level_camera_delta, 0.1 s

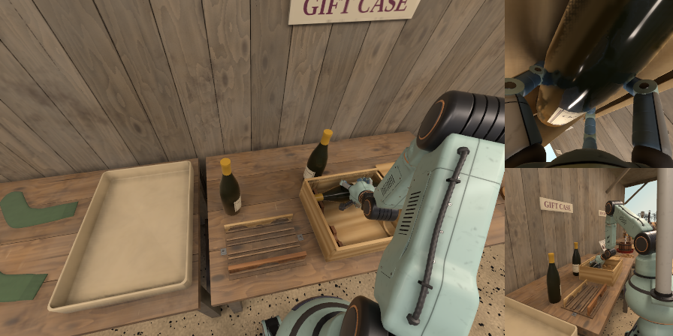R 435 690 500, 16 60 78, -15 -77 62, 75, tips 0 -69 145, 30 17 145, -28 19 145. Base. Camera 1563, 0 75 66, 100 0 0

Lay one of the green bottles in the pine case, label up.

R499506500500500500485t500510501i498495499m502495499 B500500500
